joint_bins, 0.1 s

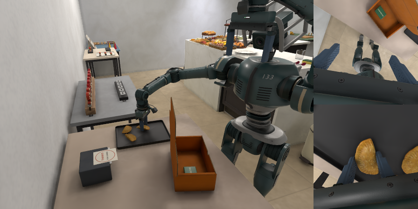R joints 72 58 -79 76 81 -83 -106, 515 -408 24, 1 0 -100, 83 56 0, 43. L joints 152 8 -130 48 -29 115 -148, 438 125 524, 0 0 -100, 0 -100 0, 110. Torso joints 502. Base. Camera 1015 469 657, -51 -74 -44, -82 58 -3

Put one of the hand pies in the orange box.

130 132 130 140 129 123 141 98 128 128 128 127 128 128 128 255 128 128 128 128
